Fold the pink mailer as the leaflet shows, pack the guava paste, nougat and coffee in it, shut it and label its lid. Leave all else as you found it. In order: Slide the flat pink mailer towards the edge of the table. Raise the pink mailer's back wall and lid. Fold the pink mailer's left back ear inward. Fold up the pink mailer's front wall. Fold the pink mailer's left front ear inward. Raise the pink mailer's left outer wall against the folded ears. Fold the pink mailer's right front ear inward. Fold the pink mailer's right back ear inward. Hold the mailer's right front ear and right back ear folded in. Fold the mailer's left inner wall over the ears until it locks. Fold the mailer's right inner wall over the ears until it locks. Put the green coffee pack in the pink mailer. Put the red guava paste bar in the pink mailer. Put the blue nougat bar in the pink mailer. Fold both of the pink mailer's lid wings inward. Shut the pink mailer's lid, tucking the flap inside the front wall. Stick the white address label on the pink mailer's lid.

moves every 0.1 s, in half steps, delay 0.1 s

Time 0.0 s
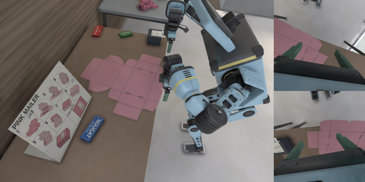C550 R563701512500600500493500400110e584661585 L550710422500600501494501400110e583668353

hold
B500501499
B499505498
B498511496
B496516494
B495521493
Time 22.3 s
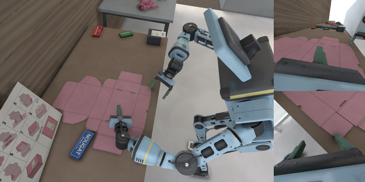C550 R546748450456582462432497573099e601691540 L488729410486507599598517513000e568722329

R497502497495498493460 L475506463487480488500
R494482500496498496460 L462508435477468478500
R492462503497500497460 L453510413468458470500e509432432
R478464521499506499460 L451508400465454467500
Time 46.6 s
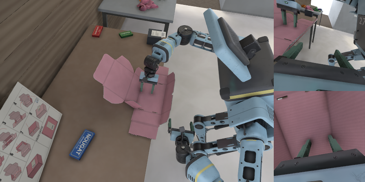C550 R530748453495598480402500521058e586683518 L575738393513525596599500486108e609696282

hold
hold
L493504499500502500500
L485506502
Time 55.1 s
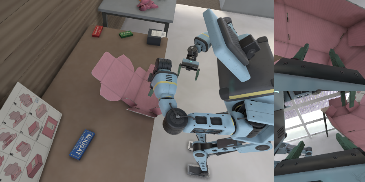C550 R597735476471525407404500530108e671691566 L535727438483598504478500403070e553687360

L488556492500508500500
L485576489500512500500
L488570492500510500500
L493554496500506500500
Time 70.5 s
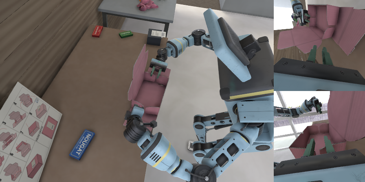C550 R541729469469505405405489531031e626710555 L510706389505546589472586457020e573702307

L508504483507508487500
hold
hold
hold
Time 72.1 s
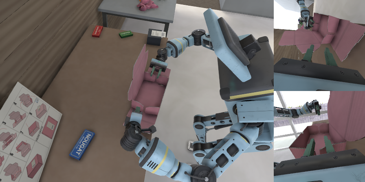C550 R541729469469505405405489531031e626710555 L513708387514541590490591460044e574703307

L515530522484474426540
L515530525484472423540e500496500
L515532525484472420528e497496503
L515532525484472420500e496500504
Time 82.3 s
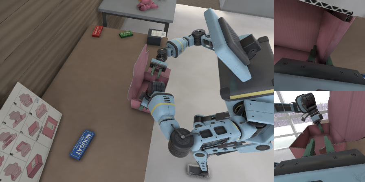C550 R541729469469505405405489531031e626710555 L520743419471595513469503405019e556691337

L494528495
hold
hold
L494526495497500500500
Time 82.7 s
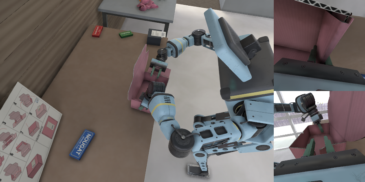C550 R541729469469505405405489531031e625710554 L520743419470595513469503405017e556692337

L494524495501500499500
L496520496506500497500
L494516497507500495500
L496514499497502497493
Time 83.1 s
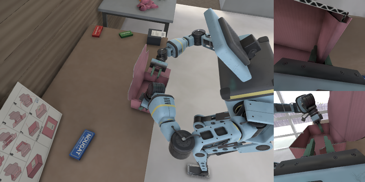C550 R541729469469505405405490531031e625710555 L520743418471594516469506405015e557692335

L496514499487500502493
L497518500489500503494
L496524502496500499495
L497526503499500499495
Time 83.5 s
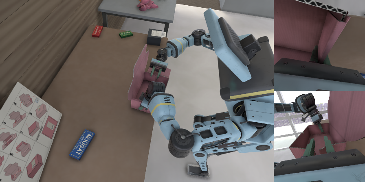C550 R541729469469505405405490531031e626710555 L520743418469595511469501405009e556691337

L497528503499500499495
L497528503
hold
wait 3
L497532503499500499509
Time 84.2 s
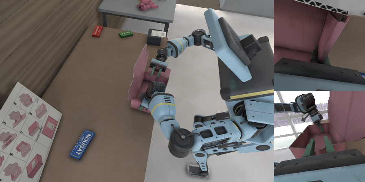C550 R541729469469506405405490531031e625710555 L519743418469595510469500405008e556691337

L497538503
L497540503500500497509
L499534504e500510503
L497534503e500508503
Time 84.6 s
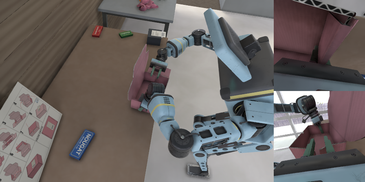C550 R541729469469506405405490531031e625710555 L520746418470595510469500405010e556693337

hold
hold
L497536503
L497540503
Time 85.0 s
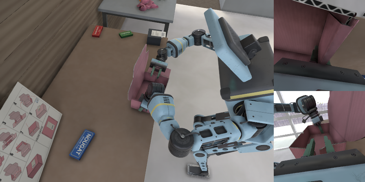C550 R541729469469506405405490531031e625710554 L520746418471595510469500405009e556692338

L497546503
L496548504
L496548504
L496548504502500504510
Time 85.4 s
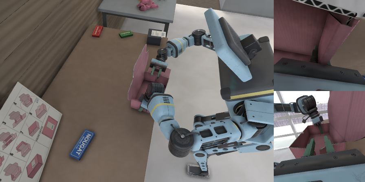C550 R541729469468506405405489531031e625710554 L520747418471595510469500405009e556692338

L496548504502500504504
hold
hold
L494546503499500504500
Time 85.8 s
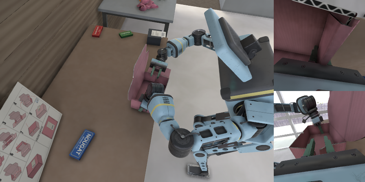C550 R541729469468506405405489531031e625710554 L520747418472595511468501405013e556692338

hold
L493544502
L493532502
L494516503499500504520
L493498505
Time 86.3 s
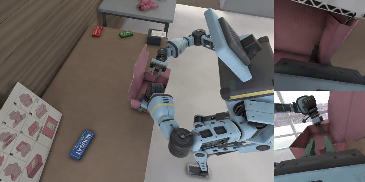C550 R541729469468506405405489531031e625710555 L520747418472596510468501405015e556692338

L495482509500498506500
L498474511
L500478511
L499488507
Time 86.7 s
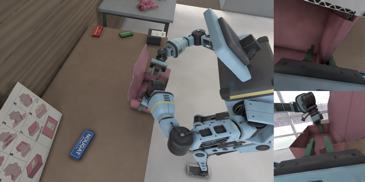C550 R541729469469505405405490531031e626710555 L520743419470595510469500405033e556690339

hold
hold
hold
L501490499
L507474498
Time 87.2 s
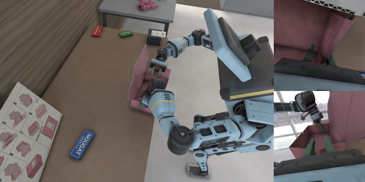C550 R541729469469505405405490531031e626710555 L520741420470595510469500405033e555689339

L518448498
L528428499499500499536
L533434520498500493500
L533456547497500486500
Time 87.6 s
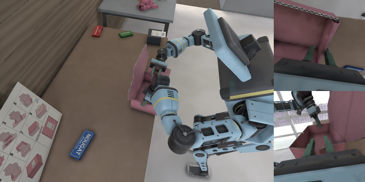C550 R541729469469505405405490531031e626710555 L524730419470595510469500405035e556684338

L527494566494500483500
L520528567492500482500
L512564549495500487500
L505586527e498536523
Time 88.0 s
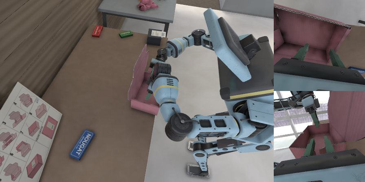C550 R541729469469505405405490531031e625710555 L531727432481598506469500405069e553682352

L500582511501500499500
L500564506
R499526501 L500548503
R499524501 L499538501
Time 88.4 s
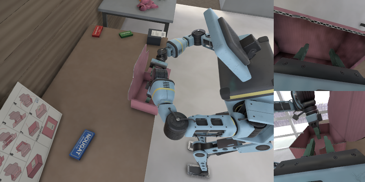C550 R541729469469505405405490531031e626710555 L532743435483598506469500405069e553690356

R499512501 L497532500
R500500506503502497540 L497528500
R507490522501500499540 L497534500
R514486543499500499540 L497536500
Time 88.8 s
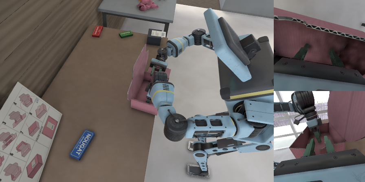C550 R541728469468507406406490531033e626709555 L532748436483598506469500405069e553692356

R522496567498500496540
R524508583498500496540
R522526570497500492531
R520540546495500485500
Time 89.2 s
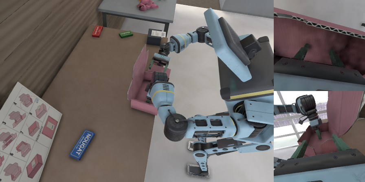C550 R547727483468507405405492531092e635706560 L532748436483598506469500405069e553692356

R511530524
R502516510498500496500
hold
hold
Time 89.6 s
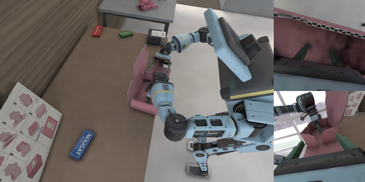C550 R550732489469507405405499532108e638707561 L532748436483598506469500405069e553692356

hold
hold
R493504490
R488506478e484500496
R483508454e476504491
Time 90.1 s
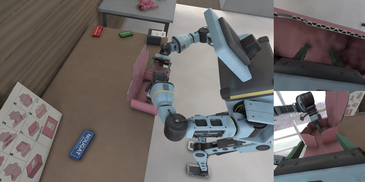C550 R550733487468507405405499532108e638707560 L532748436483598506469500405069e553692356

R476508437499502499500e470512486
R475508430
R475506433
R475504436
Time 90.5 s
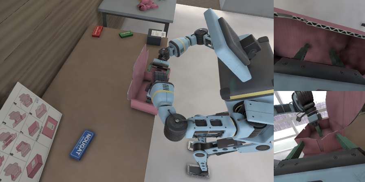C550 R546734474468506406405500532108e631710557 L532748436483598506469500405069e553692356

R475502436
R476502440
R480502451
R486502474501500499500
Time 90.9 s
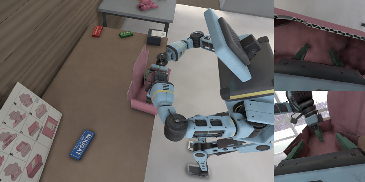C550 R541734461468506405405500532108e623713552 L532748436483598506469500405069e553692356

hold
R502502521
R512502546
R521502574e545482531
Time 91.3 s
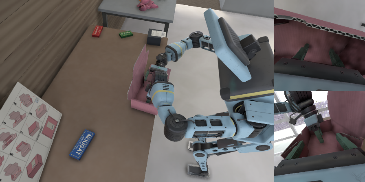C550 R541734460468507406405500532108e622713551 L532748436483598506469500405069e553692356

R532502589e555478535
R548502580500504500500e572480537
R565504560500506500500e582480535
R582504538499508499500e590476532
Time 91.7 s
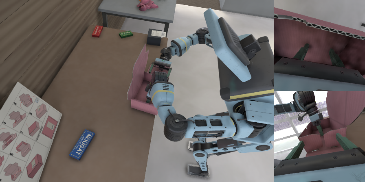C550 R551734478466507406406500534108e634709559 L532748436483598506469500405069e553692356

R594506522499510499500
R598510515500510500500
R597518510500510500500
R592532506499508499500
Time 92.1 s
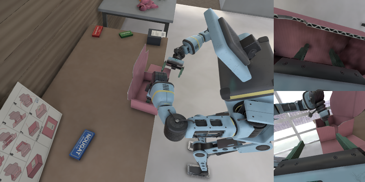C550 R573735483459507409409499541108e655703565 L532748436483598506469500405069e553692356

R584546501499504499500
R558564499500502500500
R528576502500502500500
R495566506
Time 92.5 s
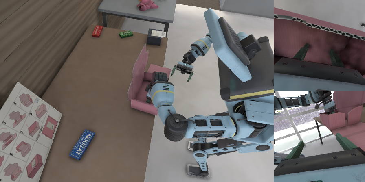C550 R589746483455507411411500545108e667699566 L532748436483598506469500405069e553692356

R471546511e472530495
R462514511
R461484510501498501492
R470458503505498507500
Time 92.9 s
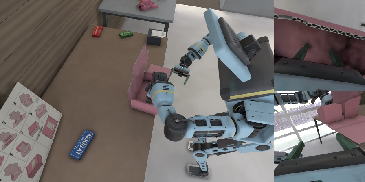C550 R584753485455507411411500545108e663705565 L532748436483598506469500405069e553692356

R479444494506496514480
R477444487515492528500
R470452483524490542500
R463466484533486550500
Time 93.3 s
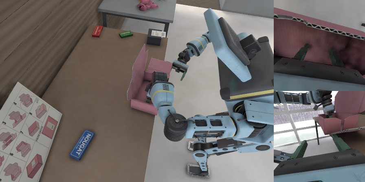C550 R579741483458508410410481540086e662702565 L532748436483598506469500405069e553692356

R459478489539484552488
R453484495539484552500
R449486496536484552500e457502496
R442484495532482554500e449504493
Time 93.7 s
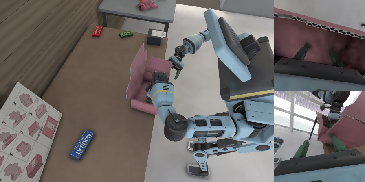C550 R570736481464519409423439518073e656703565 L532748436483598506469500405069e553692356

R437484491528480556496e444512489
R434482488522482547500
R432482486516488536500
R430480481509492525500
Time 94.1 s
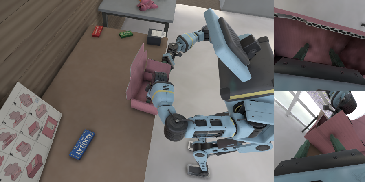C550 R557732479469524408452413494069e644705563 L532748436483598506469500405069e553692356

R431480480506496517500
R443484482505498510500
R459490489502500504500
R476496494
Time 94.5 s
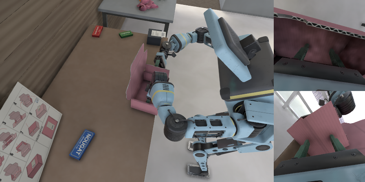C550 R544727474469524408463408488069e631707558 L532748436483598506469500405069e553692356

R489502498500500500500
hold
R496504499
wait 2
R497506497508500500500
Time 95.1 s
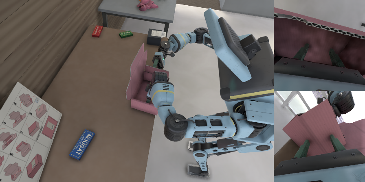C550 R543727474469524408464408488069e629707557 L532748436483598506469500405069e553692356

R498506493518498501500e489468503
R499510486535492500500
R501514482554488501500
R502520480564486502500
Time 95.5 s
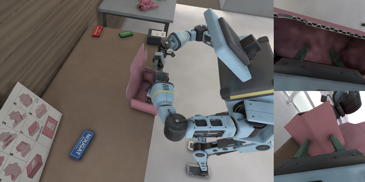C550 R543727473471537412465410474069e626701557 L532748436483598506469500405069e553692356

R502524480566484499493
R502530483566484496500
R501536487568486495483e433430452
R497544492568492495500e433434443
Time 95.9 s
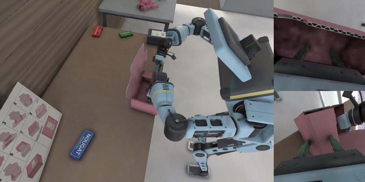C550 R543730470479575437471434431062e614685552 L532748436483598506469500405069e553692356

R491550492564498496492e432442432
R487556499558504502500
R480556501551506507500
R476554505540506510500
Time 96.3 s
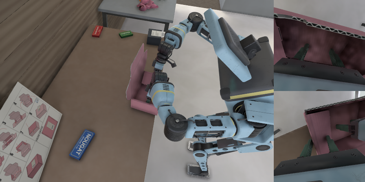C550 R542737470481596481471476407045e601671539 L532748436483598506469500405069e553692356

R476544508530504514500
R479536508520504513500
R483526506513502509490
R490516505507500504490
